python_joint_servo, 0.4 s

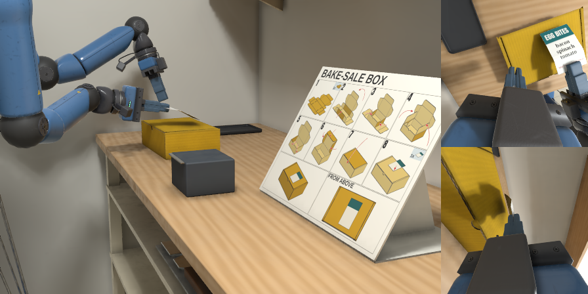R joints -38 -1 102 -71 -59 -19, 566 -62 991, 94 -29 -17, 16 -5 99, 0. L joints -10 34 85 16 -105 -31, 645 58 1006, 18 -31 -93, -74 -67 7, 3. Torso joints 705. Base. Camera -344 -1370 1196, 64 74 -20, 76 -65 -1
right.servo_j([-0.670, -0.011, 1.772, -1.246, -1.028, -0.338])
right.gripper.move(0.000)
left.servo_j([-0.168, 0.602, 1.481, 0.284, -1.828, -0.543])
left.gripper.move(0.003)
torso.move(0.705)
base.move(0.000, 0.000, 0.000)

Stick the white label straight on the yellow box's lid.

right.servo_j([-0.669, -0.014, 1.774, -1.245, -1.026, -0.340])
left.servo_j([-0.159, 0.634, 1.406, 0.362, -1.737, -0.271])
left.gripper.move(0.000)
